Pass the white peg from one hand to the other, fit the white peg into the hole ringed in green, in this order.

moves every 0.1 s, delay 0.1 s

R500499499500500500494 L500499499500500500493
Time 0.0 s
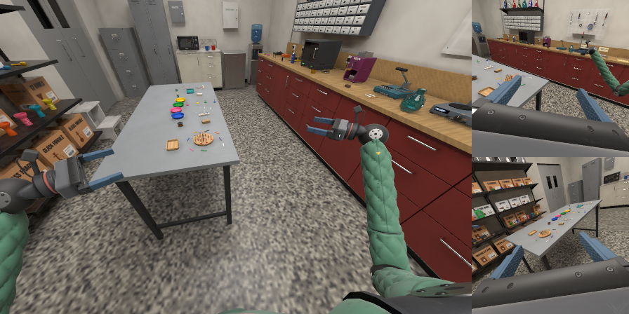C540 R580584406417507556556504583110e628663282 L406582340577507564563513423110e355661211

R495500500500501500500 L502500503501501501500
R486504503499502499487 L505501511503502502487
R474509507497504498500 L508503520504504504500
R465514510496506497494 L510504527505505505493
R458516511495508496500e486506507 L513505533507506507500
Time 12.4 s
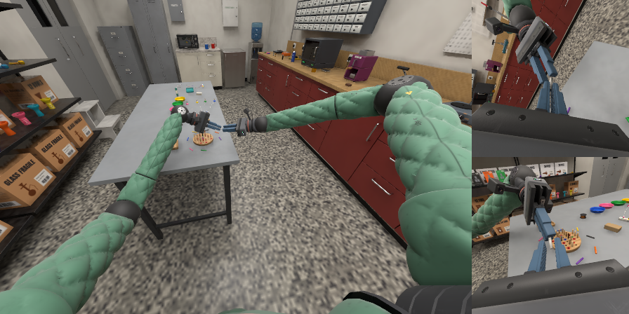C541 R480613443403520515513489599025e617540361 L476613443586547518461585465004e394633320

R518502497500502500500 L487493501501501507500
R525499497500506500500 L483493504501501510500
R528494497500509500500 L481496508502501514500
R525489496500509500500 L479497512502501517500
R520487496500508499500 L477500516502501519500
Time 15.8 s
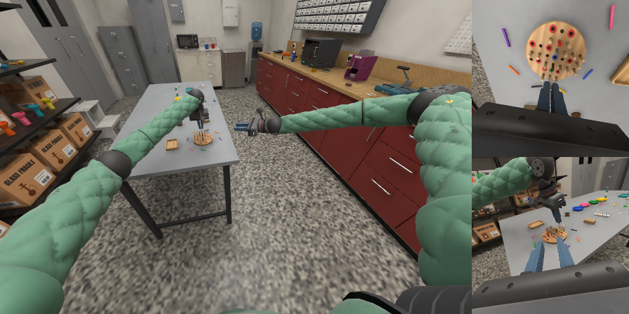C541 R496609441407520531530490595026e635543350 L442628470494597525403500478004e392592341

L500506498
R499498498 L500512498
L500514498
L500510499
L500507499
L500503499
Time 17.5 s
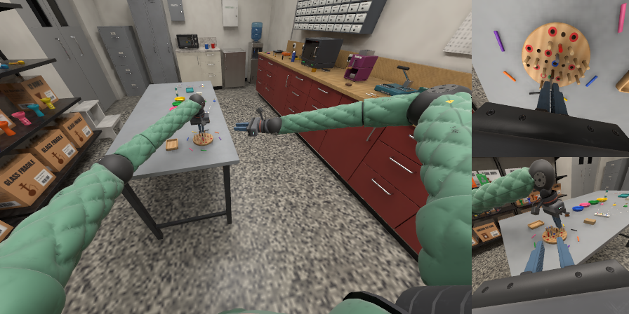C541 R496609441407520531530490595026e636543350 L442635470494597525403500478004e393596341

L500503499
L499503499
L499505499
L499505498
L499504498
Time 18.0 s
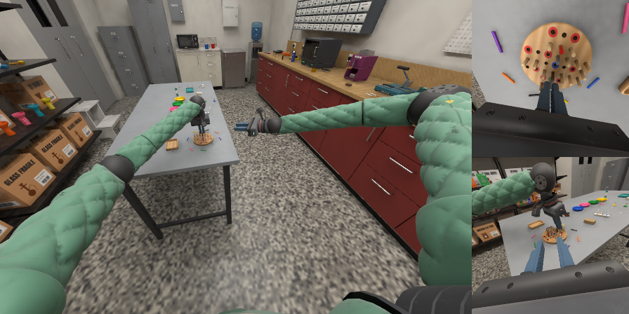C541 R496609441407520531530490595026e636543350 L442638470495597525403500478004e393597340

hold
L499499499
hold
hold
hold
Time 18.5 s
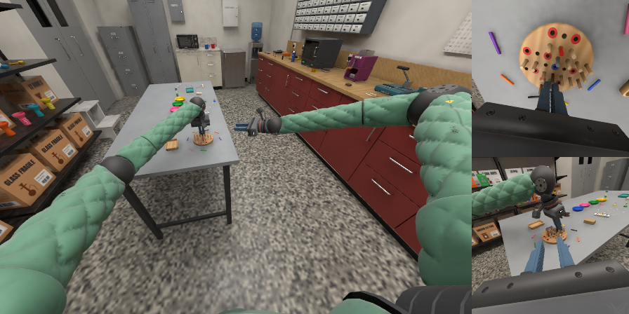C541 R496609441407520531530490595026e635543350 L442638470495597525403500478004e393597340

L499499499500500500510
L499499499500500500508
hold
hold
L500497498
L500492498
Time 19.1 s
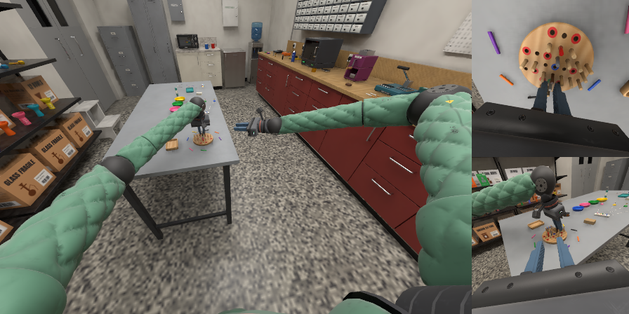C541 R496609441407520531530490595026e636543350 L442639470494597525403500478012e393597340

L499484499500500500528
L499474499502500500500
L499465497505500500500
L499460490510500500500e483494495
L499457483515500500500
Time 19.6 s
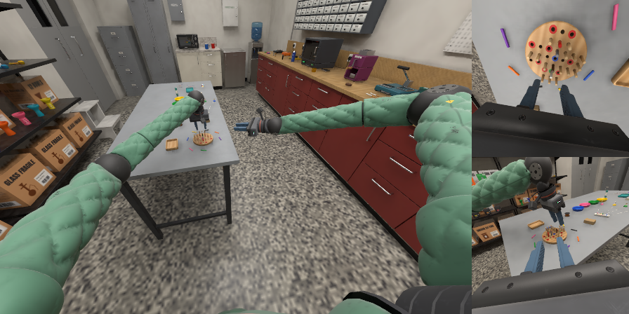C541 R496609441407520531530490595026e635543349 L442625469494595532403501478040e388594339

L499461480515500499500
L500470481511500499500
L500483488506500500500
hold
R500499500
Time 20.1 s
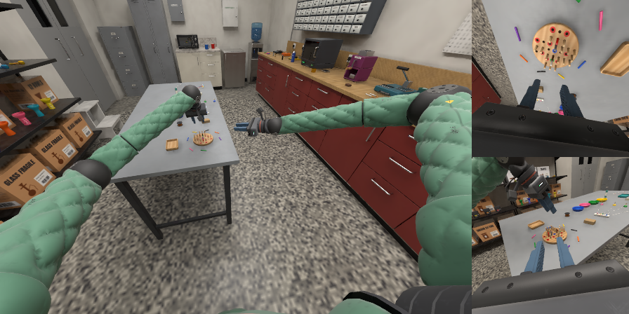C541 R497609441407520531530490595026e636543350 L442613462494588548403505478040e377595334

L499499499500500499500
L499498498
hold
R499498498
hold
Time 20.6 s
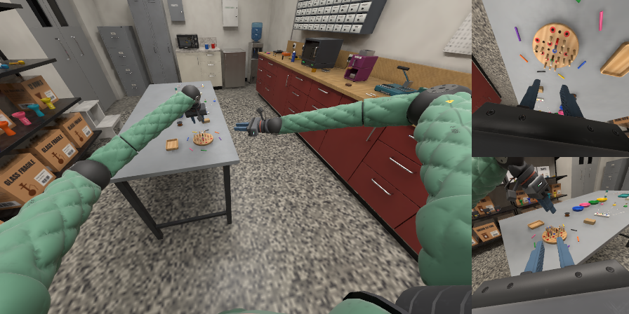C541 R497609441407520531530490595026e636543350 L442613462495588548403506478040e377596333

L499499499
hold
hold
hold
hold
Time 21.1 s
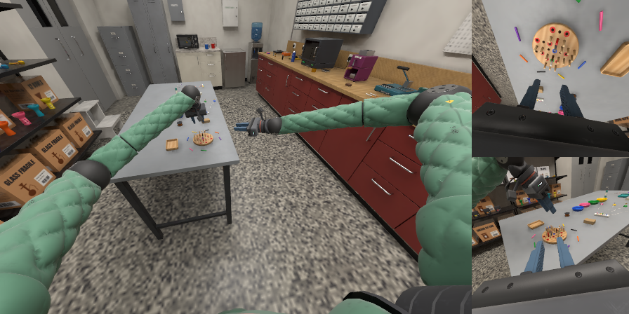C541 R497610441407520532530490595026e636543350 L442613462495588548403506478040e377596333

hold
hold
hold
hold
hold
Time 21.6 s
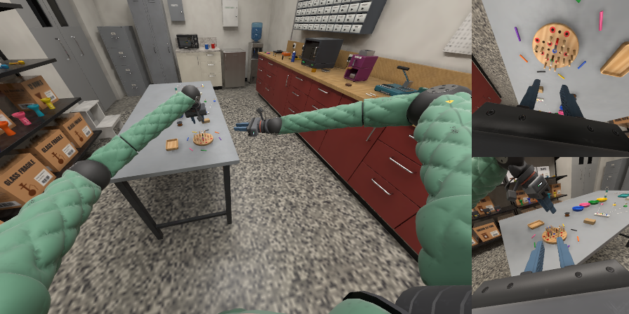C541 R497609441407520532530490595026e636543350 L442613462495588548403506478040e377596333

done
